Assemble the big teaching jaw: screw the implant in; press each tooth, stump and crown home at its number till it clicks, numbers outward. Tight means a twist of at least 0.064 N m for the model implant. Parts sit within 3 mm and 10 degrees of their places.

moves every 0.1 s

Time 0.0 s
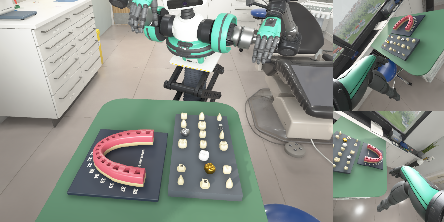C533 R482563496500600501451501413096t515488623i521606624m504606625r487607622l472604602e443547579 L589586477500600501549500587096t515512623i521394624m504394625r487393622l472396602e646595540

hold
R501495501 L501495501
R501485503499500501500e502494499 L502487502499500500500e497497494
R501477503e503488499 L502478503e495494490
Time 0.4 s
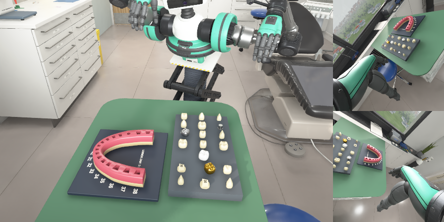C533 R483560496500600500451500413096t515488623i521606624m504606625r487607622l472604602e443546578 L589583477500600500549500587096t515512623i521394624m504394625r487393622l472396602e645595538

R501476502e503483501 L501475502e494489490
R500486500e502485500 L500484500e494490493
R499497497501500499500e500494498 L498495497501500500500e495499493
R498503496e499501498 Le495504494
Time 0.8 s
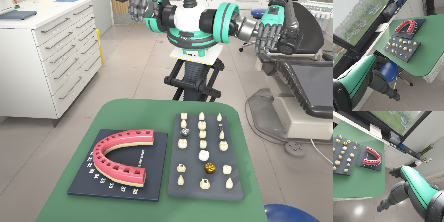C533 R483555497500600501451501413096t515488623i521606624m504606625r487607622l472604602e444540579 L589577478499600500549500587096t515512623i521394624m504394625r487393622l472396602e643591535

L498504498
hold
hold
hold
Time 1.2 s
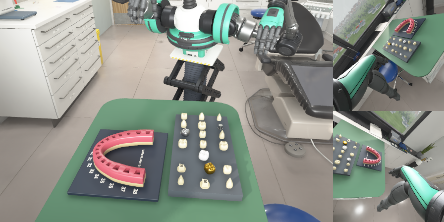C533 R482555496500600501451501413096t515488623i521606624m504606625r487607622l472604602e444541578 L589578477499600500549500587096t515512623i521394624m504394625r487393622l472396602e642592534

B500499502
R500500500 L500500500 B499495507
B499491513
B499487519
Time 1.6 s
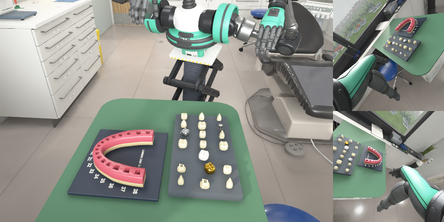C533 R484555496500600501453501412096t515488623i521606624m504606625r487607622l472604602e444541577 L590578479499600501547500588096t515512623i521394624m504394625r487393622l472396602e642593537

B499483524
B498479530
B497475536
B497471542
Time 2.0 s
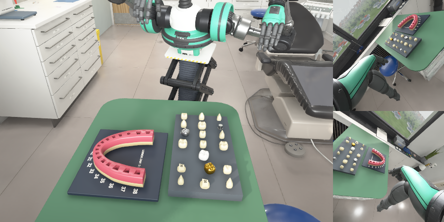C533 R488555496500600501461501408096t515488623i521606624m504606625r487607622l472604602e441541574 L595578489499600501539500592096t515512623i521394624m504394625r487393622l472396602e642593550

B498467547
B498464552
B497460557
B497457562
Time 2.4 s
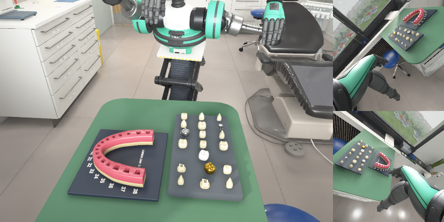C533 R494555497500600501475501403096t515488623i521606624m504606625r487607622l472604602e436541567 L602578506499600500524500597096t515512623i521394624m504394625r487393622l472396602e639593572

B498454567
B498452570
B497449574
B497446577
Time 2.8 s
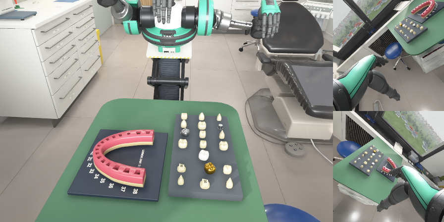C533 R503555499500600501495501400096t515488623i521606624m504606625r487607622l472604602e432541557 L606578531499600500504500600096t515512623i521394624m504394625r487393622l472396602e630593602

B498444581
B498442583
B498441586
B497439588
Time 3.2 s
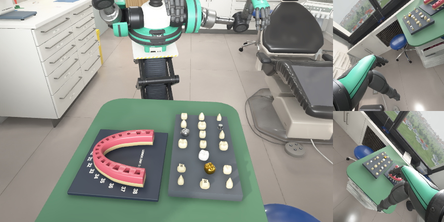C533 R512555505500600501519501402096t515488623i521606624m504606625r487607622l472604602e429541544 L604578560499600500480500598096t515512623i521394624m504394625r487393622l472396602e611593634

B498438589
B498437590
B498437591
B497436592
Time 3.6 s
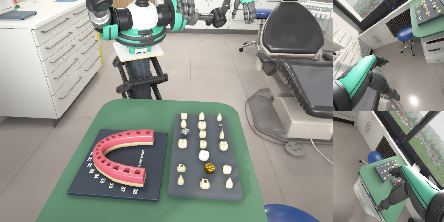C533 R518555512500600501541501409096t515488623i521606624m504606625r487607622l472604602e430541529 L597578586499600500459500591096t515512623i521394624m504394625r487393622l472396602e583593663

B498436592
B498437592
B498438590
B498438589
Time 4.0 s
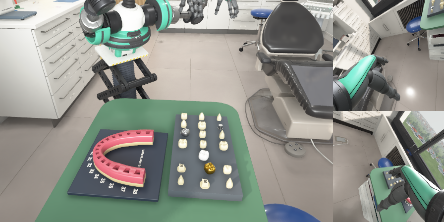C533 R525555522499600501565501424096t515488623i521606624m504606625r487607622l472604602e434541515 L579578616499600499434500575096t515512623i521394624m504394625r487393622l472396602e548593684

B498439588
B497440586
B497442583
B498444580
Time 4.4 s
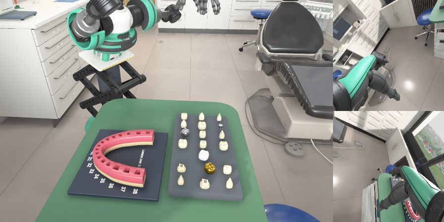C533 R528555532499600500582501442096t515488623i521606624m504606625r487607622l472604602e442541504 L557578636500600499418500557096t515512623i521394624m504394625r487393622l472396602e510593694

B498447577
B497449574
B497451570
B498454566
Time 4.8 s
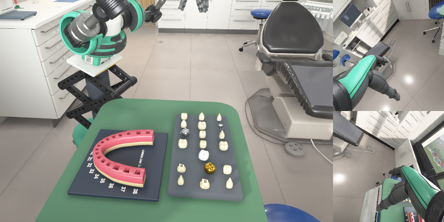C533 R529555540499600500591501458096t515488623i521606624m504606625r487607622l472604602e450541495 L539578648500600499409500541096t515512623i521394624m504394625r487393622l472396602e477593696

B498457562
B497461557
B497464552
B498468547
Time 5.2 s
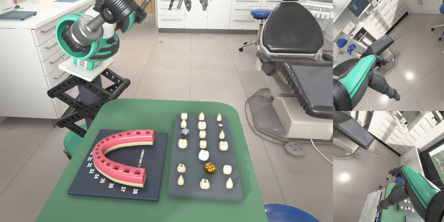C533 R528555548499600500597501475096t515488623i521606624m504606625r487607622l472604602e458541490 L518578656500600499403500524096t515512623i521394624m504394625r487393622l472396602e451593693

B498471542
B498475536
B498479531
B498483525
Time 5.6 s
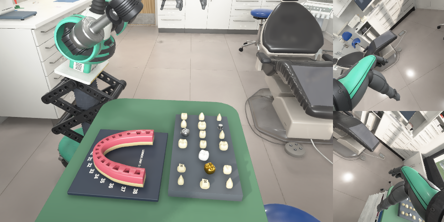C533 R527555552499600500599501485096t515488623i521606624m504606625r487607622l472604602e464541487 L506578658500600499401500514096t515512623i521394624m504394625r487393622l472396602e435593688

B498487519
B499491512
B500495506
hold
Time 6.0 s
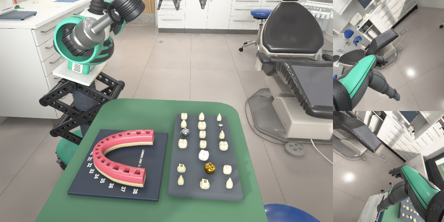C533 R526555553499600500599501488096t515488623i521606624m504606625r487607622l472604602e466541486 L503578659500600499401500511096t515512623i521394624m504394625r487393622l472396602e429593686

hold
hold
hold
hold
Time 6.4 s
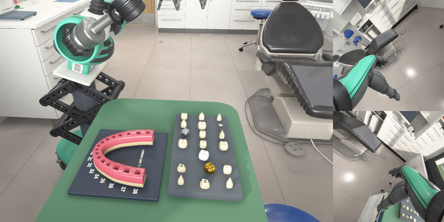C533 R526555554499600500599501488096t515488623i521606624m504606625r487607622l472604602e466541486 L503578659500600499401500511096t515512623i521394624m504394625r487393622l472396602e429592686

hold
hold
hold
Ri499500500m500491500r500498500
Ri497500500m500470494r500475500l501490505
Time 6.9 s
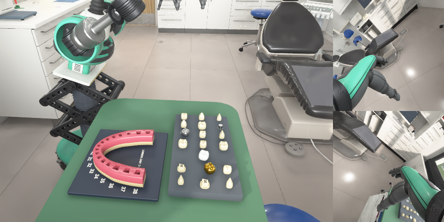C533 R526555554499600500599501488096t515488623i520606624m504600625r487604622l472604602e466541486 L503578659500600499401500511096t515512623i521394624m504394625r487393622l472396602e429592686

Ri495500500m501448474r501445484l504460505
Ri495500500m502451454r502442458l507438483
Rm502472458r502465448l506450456
Rm501492477r501489468l503478457
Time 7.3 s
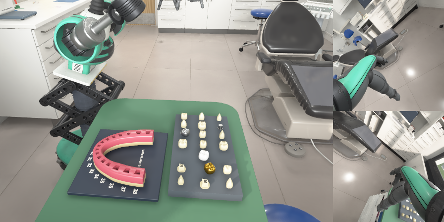C533 R526555554499600500599501488072t515488623i515605624m506545582r489541581l478540585e466541486 L503578659500600499401500511096t515512623i521394624m504394625r487393622l472396602e429592686

Rl500499478
Rm500500498r501500498l500501494
Rr501500498l501500498
Rr500500498l501500498
Rr500500498l500500498
Rr500500498
Rr500500498l500500499
hold
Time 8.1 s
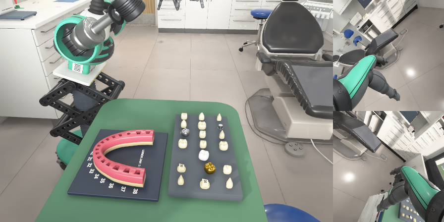C533 R526555554499600500599501488072t515488623i515605624m506544574r490540567l479539560e466541486 L503578659500600499401500511096t515512623i521394624m504394625r487393622l472396602e429592686

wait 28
R500500500501500500500
R500502501504500501500
R500504503508500502500e499502493
R499505504512501503500e497501489
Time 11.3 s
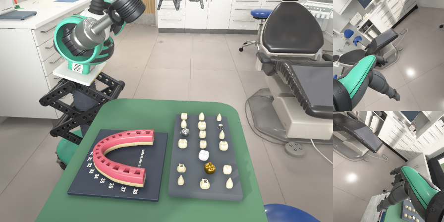C533 R526556554498600505599503488072t515488623i515605624m506544574r490540567l479539560e466542485 L503578659500600499401500511096t515512623i521394624m504394625r487393622l472396602e429593686

R499505505517502505500e496502485
R498505507522503507500e496505481
R496506508526504508500e495507477
R495503509530506511500e493509474
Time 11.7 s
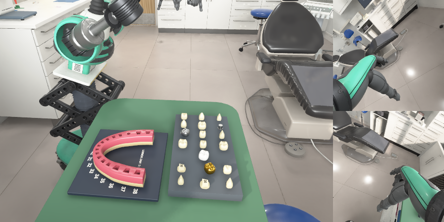C533 R525558558491594534598515487072t515488623i515605624m506544574r490540567l479539560e464543478 L503578659500600499401500511096t515512623i521394624m504394625r487393622l472396602e429592686

R494499509534507514500e492510473
R493494507539510517500e489513468
R493487504543513521500e486514466
R495480498546516525500e484515466
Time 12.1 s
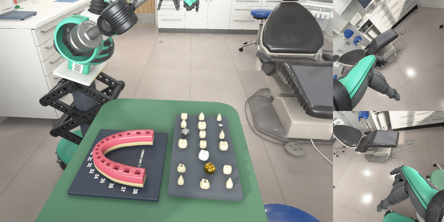C533 R522555563481560577590543489072t515488623i515605624m506544574r490540567l479539560e460548466 L503578659500600499401500511096t515512623i521394624m504394625r487393622l472396602e429592686

R500473490550518529500e481517465
R506468480553520533500e477519464
R513466466556523537500e474520465
R521468451558525541500e471522466
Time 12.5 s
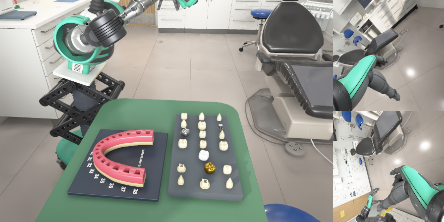C533 R525540557497487599561579512072t515488623i515605624m506544574r490540567l479539560e451555452 L503578659500600499401500511096t515512623i521394624m504394625r487393622l472396602e429593686

R528473434561526544500e468523468
R533485418563526546500e464523470
R535502403565528548500
R533523392567529548500
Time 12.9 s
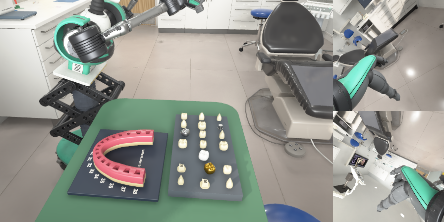C533 R540531524558434548524570567072t515488623i515605624m506544574r490540567l479539560e436563440 L503578659500600499401500511096t515512623i521394624m504394625r487393622l472396602e429592686

R524546387568530548500
R512569387567532547500
R495585392566534545500
R482585388561538538500
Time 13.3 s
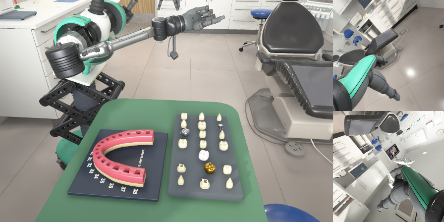C533 R547558475592484465536506593072t515488623i515605624m506544574r490540567l479539560e419574432 L503578659500600499401500511096t515512623i521394624m504394625r487393622l472396602e429593686

R471570380553541530500
R461557378545541524500
R450553389541538521500
R441550406539534518500
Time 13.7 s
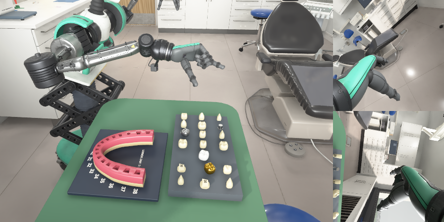C533 R534584432561544434578476557072t515488623i515605624m506544574r490540567l479539560e402580431 L503578659500600499401500511096t515512623i521394624m504394625r487393622l472396602e429593686

R435545424537531516500
R432539440535528514500
R434534454532525512500
R438526466529522510500e472501508
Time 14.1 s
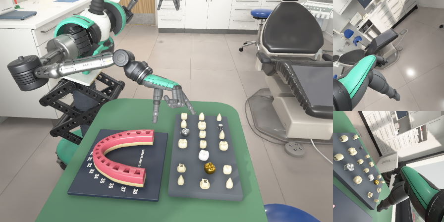C533 R502606401518587455598480501072t515488623i515605624m506544574r490540567l479539560e387583434 L503578659500600499401500511096t515512623i521394624m504394625r487393622l472396602e429593686

R443520476526518508500e475498508
R450514483523515506500e477497508
R457510489520513505500
R465505493517511503500
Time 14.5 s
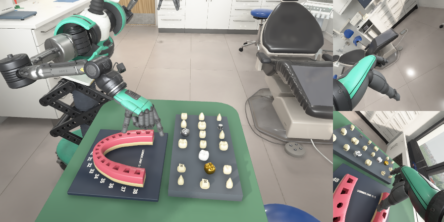C533 R482613395504598482597491477072t515488623i515605624m506544574r490540567l479539560e378583437 L503578659500600499401500511096t515512623i521394624m504394625r487393622l472396602e429592686

R472503496513508502500
R480501497509505502500
R488500498506503501500
R494500500503502501500
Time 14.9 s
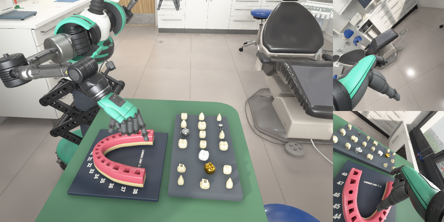C533 R471614394500600499594499465072t515488623i515605624m506544574r490540567l479539560e374583439 L503578659500600499401500511096t515512623i521394624m504394625r487393622l472396602e429592686

hold
R500500500
hold
hold
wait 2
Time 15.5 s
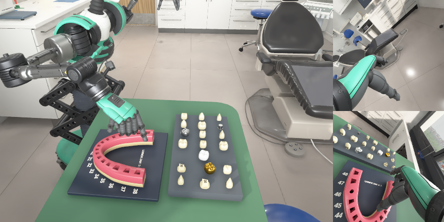C533 R471614394500600500593500465072t515488623i515605624m506544574r490540567l479539560e374583439 L503578659500600499401500511096t515512623i521394624m504394625r487393622l472396602e429592686

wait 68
R506499503500499500500t500501500i500496501
R514499507t500506502i500488502
R526500512500498500500t500511501i500483501
R534500517500497500500t500515501i500486501
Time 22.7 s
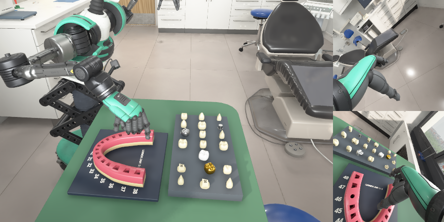C533 R476614397500600500594500466060t515494625i515593625m506544574r490540567l479539560e377582437 L503578659500600499401500511096t515512623i521394624m504394625r487393622l472396602e429592686

R543499521500496500500i500489500
R549499523500495500500t500510500i500488500
R552499525500495500500t500511500i500489500
R552499525499495499500t500511500i500488500
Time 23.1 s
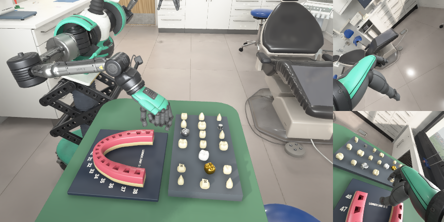C533 R495614406499600501596501472036t515509625i515577626m506544574r490540567l479539560e391580433 L503578659500600499401500511096t515512623i521394624m504394625r487393622l472396602e429592686

R551499525499496499500t500510500i500495500
R551501525500496500500t500509500i500494500
R552502525500495500500t500509500i500496500
R552504525499495499500t500503499i500492499r500501499l500501499
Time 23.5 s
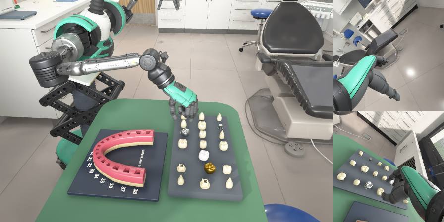C533 R517615416499600501598501479020t515521625i515570626m506544574r490540567l479539560e410579431 L503578659500600499401500511096t515512623i521394624m504394625r487393622l472396602e429592686

R551506525499495499500t501518495i502479494m500500498r500500497l500500498
R551508525500496499500t500501500i500499500m500500501r500500499l500500499
R550512524500496499500t501512498i502492498m500500499r500500499l500500499e547499513
R548516523499495499500t500495502i499511503m500500501r500500501l500500501e544499516
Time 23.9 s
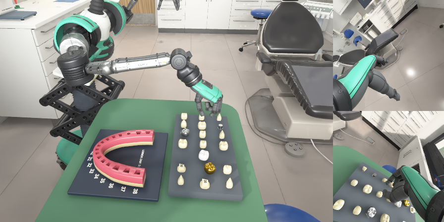C533 R538619427499600501599501485006t516530623i516560624m506544574r490540565l479539559e430579435 L503578659500600499401500511096t515512623i521394624m504394625r487393622l472396602e429592686

R539519518499496499500
R529524513499497499500t499493501r500500501
R515523507i499503500
R505518502500499499500
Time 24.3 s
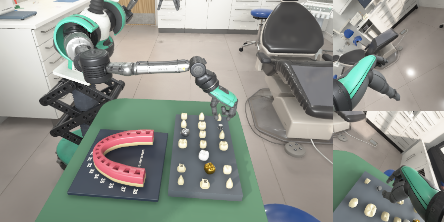C533 R550628433500600500599500490014t515526624i515567626m506544574r490540566l478539559e442581440 L503578659500600499401500511096t515512623i521394624m504394625r487393622l472396602e429592686

R500509499
hold
R500500500
hold
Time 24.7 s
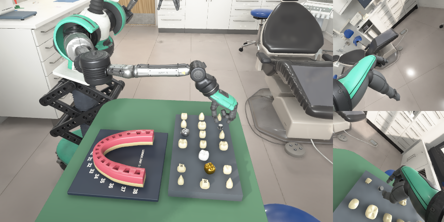C533 R551630433500600500600500490015t515526624i515567625m506544574r490540566l478539559e442582440 L503578659500600499401500511096t515512623i521394624m504394625r487393622l472396602e429592686

hold
hold
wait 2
R499500502
R498501503
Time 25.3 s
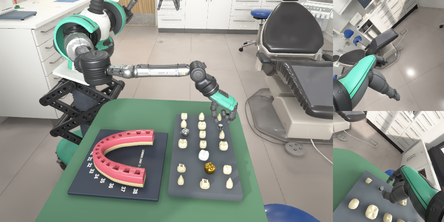C533 R551630433500600500600500490015t515526624i515567625m506544574r490540566l478539559e442582440 L503578659500600499401500511096t515512623i521394624m504394625r487393622l472396602e429592686

R498503503
R499505502500499500500
R500509502
R500511501
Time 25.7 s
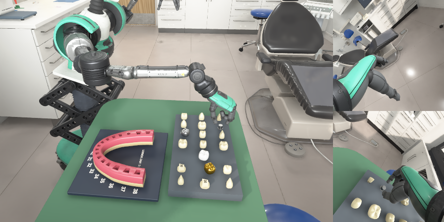C533 R550632434500600500600500491015t515526624i515567625m506544574r490540566l478539559e441583440 L503578659500600499401500511096t515512623i521394624m504394625r487393622l472396602e429592686

R499510501
R499508500
hold
hold
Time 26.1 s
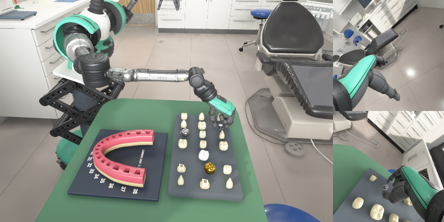C533 R550636434500600500600500491015t515526624i515567625m506544574r490540566l478539559e441584440 L503578659500600499401500511096t515512623i521394624m504394625r487393622l472396602e429592686

hold
Rt500504500i500495500
hold
Rt500504500i500494500
Rt500503500i501494500
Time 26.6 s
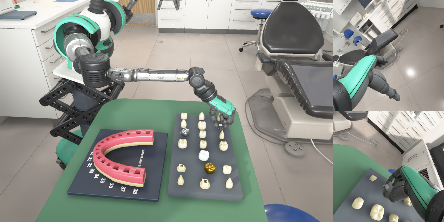C533 R550636434500600500600500491009t515529624i515563626m506544574r490540566l478539559e441584440 L503578659500600499401500511096t515512623i521394624m504394625r487393622l472396602e429592686

Rt500503500i501494500
Rt500503500i501494500
Rt500503500i500499499
Rt500503499i501495498
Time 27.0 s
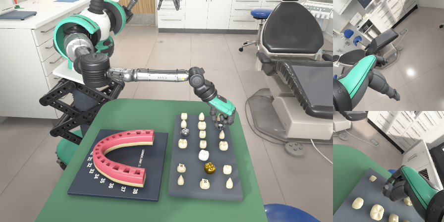C533 R550636434500600500600500491005t515531624i516558626m506544574r490540566l478539559e441584440 L503578659500600499401500511096t515512623i521394624m504394625r487393622l472396602e429592686

Rt501509497i502488496m500500497r500501498l501501498
Rt502515495i503483494r500500497
R500499500t501516495i502483494m500500497r500500497l501500497
R500498500i502483493m500500497r500500497l500500498
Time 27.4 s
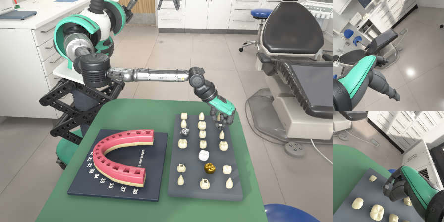C533 R550636434500600500600500491003t515533624i517557626m506544572r490540564l479540558e441584440 L503578659500600499401500511096t515512623i521394624m504394625r487393622l472396602e429592686

R500492500m500500497r500500497l500500498
R500485500t502516495m500500497r500500497l500500498
R498478500500497500500m500500497r500500497l500501498
R494473499500491500500
